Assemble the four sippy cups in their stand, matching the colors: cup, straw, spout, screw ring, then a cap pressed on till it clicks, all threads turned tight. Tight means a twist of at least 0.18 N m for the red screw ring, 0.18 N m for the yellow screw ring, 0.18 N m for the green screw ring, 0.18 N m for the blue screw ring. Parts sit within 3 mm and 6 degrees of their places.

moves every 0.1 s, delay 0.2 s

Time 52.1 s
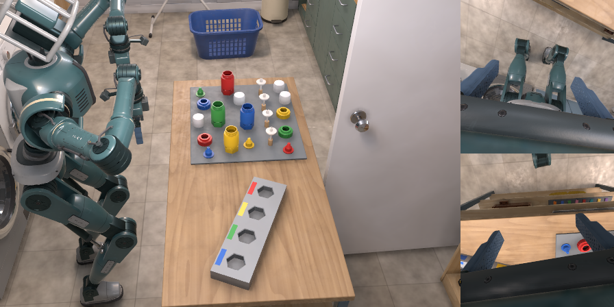C543 R422747543499600501478499598110e421706469 L405740604500600500523500403110e388685676

hold
B502500505
B506502518
B511504535
B517506551
B521507562
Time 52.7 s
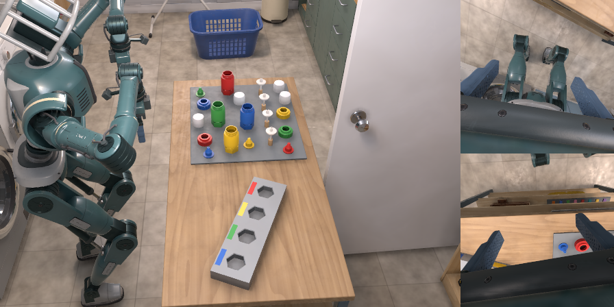C543 R424747546499600501475499597110e424706471 L405740607500600500526500404110e387685678

B522508568
B521508568
B520507562
B517506551
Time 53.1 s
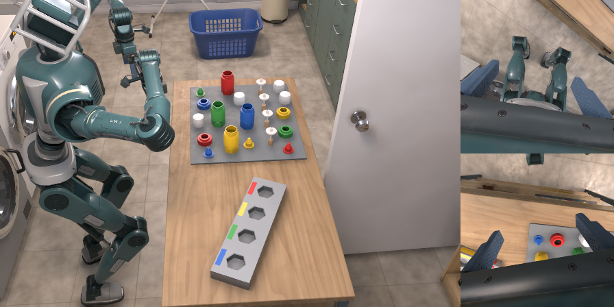C543 R435747568499600500458499591110e447706491 L405740624500600500543500410110e375685689

B512504536
B505502518
hold
hold
